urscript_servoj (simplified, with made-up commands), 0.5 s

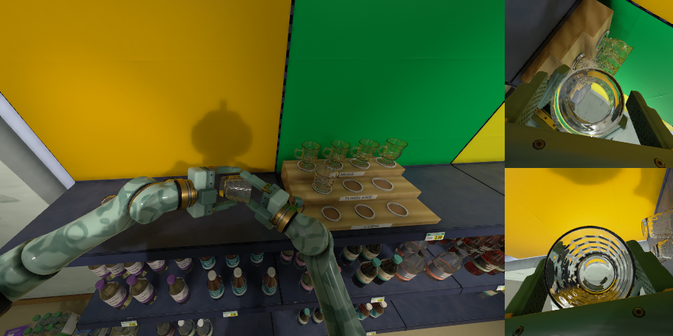R joints 0 -3 -16 122 -137 44 33, 442 -4 179, 69 71 15, 10 11 -99, 79. L joints 46 43 -55 125 -143 48 109, 445 25 178, 51 -79 -35, 41 -14 90, 86. Torso joints 647. Base. Camera 99 -5 499, 80 -5 -60, -6 -100 0
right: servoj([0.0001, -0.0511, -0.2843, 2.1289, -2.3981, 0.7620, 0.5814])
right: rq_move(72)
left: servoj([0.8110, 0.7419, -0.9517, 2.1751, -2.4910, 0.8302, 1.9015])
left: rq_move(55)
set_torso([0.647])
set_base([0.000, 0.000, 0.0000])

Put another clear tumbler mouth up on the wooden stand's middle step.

right: servoj([0.0181, -0.0029, -0.2639, 2.1538, -2.4193, 0.8131, 0.5927])
right: rq_move(95)
left: servoj([0.7869, 0.8423, -0.9040, 2.2586, -2.4308, 0.8224, 1.9006])
